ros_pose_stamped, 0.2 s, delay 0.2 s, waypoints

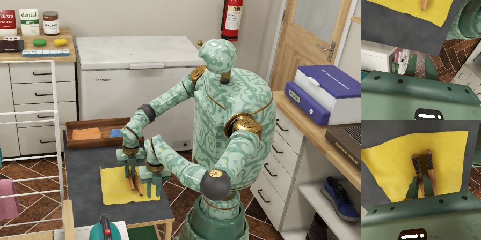R 439 -22 28, 1 0 -100, -100 1 -1, 14. L 394 216 114, -1 -1 -100, -100 0 1, 22. Base. Camera 712 1371 1132, -28 -82 -50, -96 28 8
right_pose: {position: {x: 0.4393, y: -0.0219, z: 0.0276}, orientation: {x: -0.705, y: 0.709, z: -0.005, w: 0.003}}
right_gripper: {position: 0.0139}
left_pose: {position: {x: 0.3937, y: 0.2159, z: 0.1136}, orientation: {x: 0.708, y: -0.706, z: -0.001, w: 0.005}}
left_gripper: {position: 0.0218}
base: {forward: 0.0000, left: 0.0000, turn_left: 0.000}

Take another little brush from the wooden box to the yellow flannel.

right_pose: {position: {x: 0.4394, y: -0.0209, z: 0.0231}, orientation: {x: -0.705, y: 0.709, z: -0.006, w: 0.004}}
right_gripper: {position: 0.0000}
left_pose: {position: {x: 0.3939, y: 0.2152, z: 0.1137}, orientation: {x: 0.708, y: -0.706, z: -0.001, w: 0.005}}
base: {forward: 0.0003, left: -0.0002, turn_left: -0.001}
